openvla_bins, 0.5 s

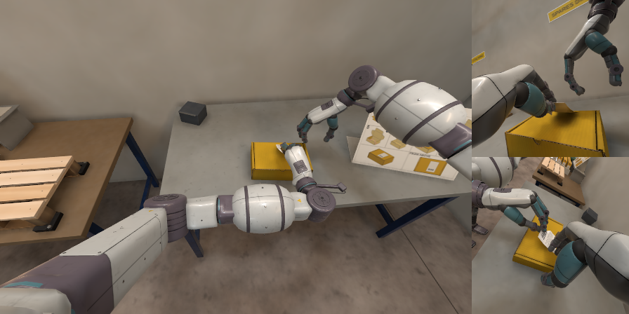R 326 -77 762, 11 69 71, -98 -3 19, 61, tips 21 17 153, 30 98 155, 6 99 154. L 215 -20 749, -1 -25 97, 41 88 23, 0, tips 21 -52 153, 30 -65 154, 6 -63 153. Base. Head 3 49. Camera 1497, 0 -65 -76

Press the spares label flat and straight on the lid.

86 144 146 128 127 129 130 128 128 128 128 128 128 128 128 128 127 146 137 128 128 128 0 128 129 128 128 127 128 128 128 128 128 128 128 128 128
